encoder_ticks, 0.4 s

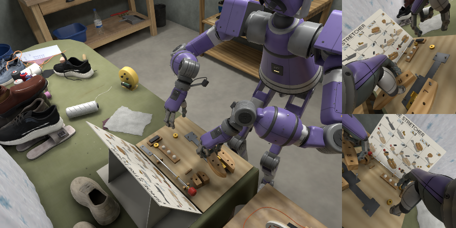R joints 53 50 -28 131 33 -89 46, 469 -208 855, -1 0 -100, 100 1 -1, 63, tips 15 7 125, 24 86 126, 7 86 125, -10 40 66. L joints 79 27 -59 109 40 -75 27, 509 -10 833, 0 0 -100, -78 62 0, 28, tips 15 -25 124, 24 -68 125, 6 -69 125, -10 -43 56. Torso joints 374. Base. Camera 1008 325 1595, -50 -53 -68, -67 74 -8
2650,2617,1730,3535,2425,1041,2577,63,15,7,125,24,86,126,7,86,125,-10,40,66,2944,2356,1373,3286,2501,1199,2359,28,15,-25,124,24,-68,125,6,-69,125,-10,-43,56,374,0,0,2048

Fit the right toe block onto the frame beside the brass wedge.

2650,2617,1730,3535,2424,1041,2577,63,15,7,125,24,85,126,6,85,126,-10,40,65,2916,2286,1354,3310,2341,1080,2564,13,18,-52,115,22,-53,121,5,-55,120,-10,-43,56,374,0,0,2048
